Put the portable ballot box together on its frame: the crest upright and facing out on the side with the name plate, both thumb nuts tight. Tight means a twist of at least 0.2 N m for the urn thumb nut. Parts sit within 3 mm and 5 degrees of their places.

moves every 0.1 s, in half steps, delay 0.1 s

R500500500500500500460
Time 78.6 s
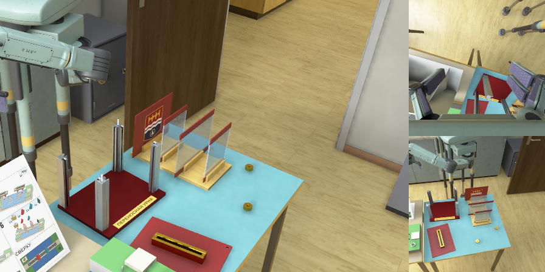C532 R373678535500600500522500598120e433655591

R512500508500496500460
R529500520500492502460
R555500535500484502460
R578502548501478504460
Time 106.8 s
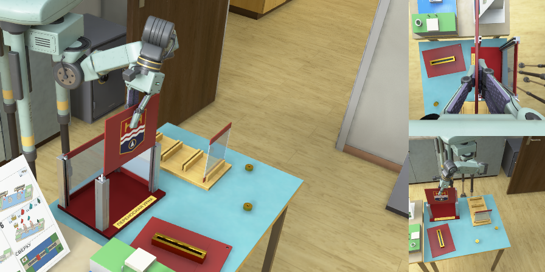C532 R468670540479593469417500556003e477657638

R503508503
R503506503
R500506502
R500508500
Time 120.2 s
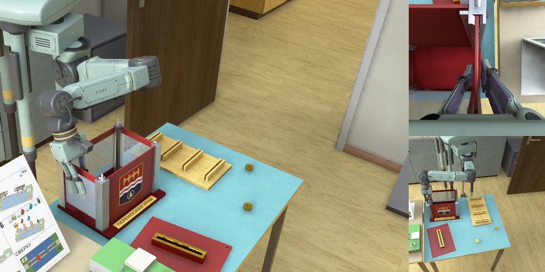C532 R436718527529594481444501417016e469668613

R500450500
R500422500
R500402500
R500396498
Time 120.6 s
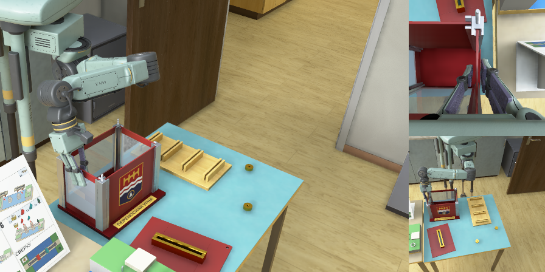C532 R436708527529594481444501417016e467664613

R500406500
R500428500
R500456500
R500480498
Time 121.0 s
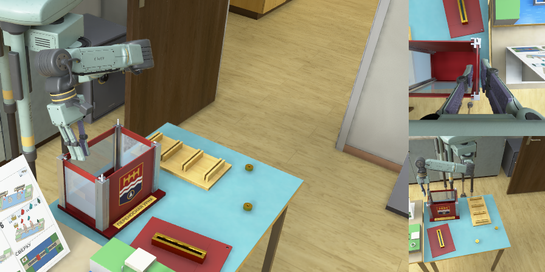C532 R436687527529594481444501417016e462655614

hold
hold
hold
hold
B503498501
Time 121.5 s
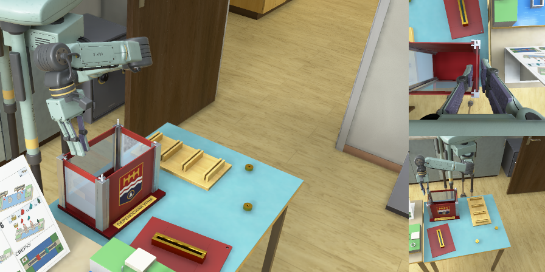C532 R436685527529594481444501417016e461653614

B512492504
B524485508
B536478511
B544473514
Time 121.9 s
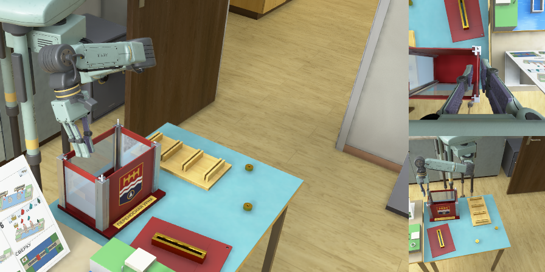C532 R440684525530594481445501417016e466653611

B548470516
R500500500 B548469516
B545472515
B539476513
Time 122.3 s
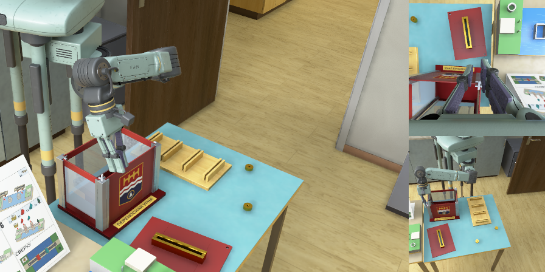C532 R464685513530594483449501414016e486653599

B528482509
B516490505
hold
hold
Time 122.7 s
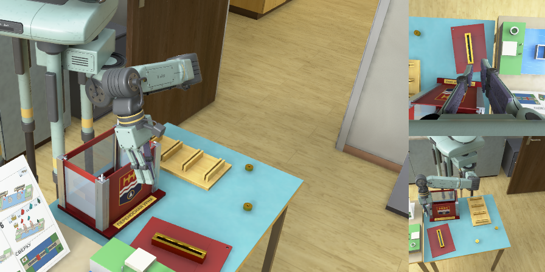C532 R483685504531594484452501412016e500653593

hold
hold
hold
hold
